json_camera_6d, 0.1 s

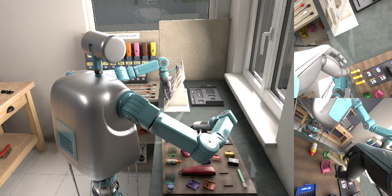R 253 218 1282, -19 81 55, -83 -44 35, 12, tips 17 27 107, 17 65 108, 6 45 63. L 145 -9 1544, 23 91 -36, 14 -39 -91, 18, tips 15 -31 124, 21 -63 125, 4 -63 125. Base. Camera 878, -5 -90 -44
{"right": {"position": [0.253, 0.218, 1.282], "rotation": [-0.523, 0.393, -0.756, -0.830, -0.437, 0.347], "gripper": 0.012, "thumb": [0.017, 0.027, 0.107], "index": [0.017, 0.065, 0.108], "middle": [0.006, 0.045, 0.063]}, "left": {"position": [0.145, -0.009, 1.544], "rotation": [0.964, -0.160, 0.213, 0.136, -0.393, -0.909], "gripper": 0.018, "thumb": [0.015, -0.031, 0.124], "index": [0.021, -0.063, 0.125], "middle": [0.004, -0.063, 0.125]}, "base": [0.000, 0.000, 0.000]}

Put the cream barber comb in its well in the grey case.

{"right": {"position": [0.225, 0.190, 1.322], "rotation": [-0.630, 0.369, -0.683, -0.743, -0.542, 0.393], "gripper": 0.000, "thumb": [0.017, 0.034, 0.104], "index": [0.019, 0.056, 0.104], "middle": [0.006, 0.045, 0.063]}, "left": {"position": [0.156, 0.023, 1.508], "rotation": [0.889, -0.239, 0.390, 0.202, -0.559, -0.804], "gripper": 0.018, "thumb": [0.015, -0.030, 0.124], "index": [0.021, -0.063, 0.125], "middle": [0.004, -0.063, 0.126]}, "base": [0.000, 0.000, 0.000]}
